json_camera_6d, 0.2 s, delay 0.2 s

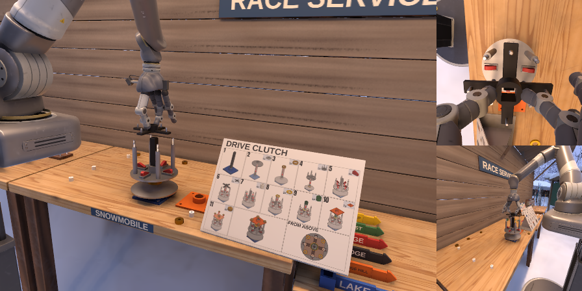R -238 -84 1035, -5 96 27, 38 -23 90, 34, tips 0 -30 175, 30 94 176, 0 27 178, -30 103 174. Base. Camera 496, 5 -96 -27
{"arm": {"position": [-0.238, -0.084, 1.035], "rotation": [-0.925, -0.150, 0.350, 0.376, -0.229, 0.898], "gripper": 0.034, "thumb": [0.000, -0.030, 0.175], "index": [0.030, 0.094, 0.176], "middle": [0.000, 0.027, 0.178], "ring": [-0.030, 0.103, 0.174]}, "base": [0.000, 0.000, 0.000]}

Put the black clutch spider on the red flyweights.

{"arm": {"position": [-0.230, -0.066, 1.037], "rotation": [-0.926, -0.143, 0.350, 0.375, -0.229, 0.898], "gripper": 0.020, "thumb": [0.000, -0.011, 0.169], "index": [0.030, 0.095, 0.176], "middle": [0.000, -0.001, 0.167], "ring": [-0.030, 0.108, 0.171]}, "base": [0.000, 0.000, 0.000]}
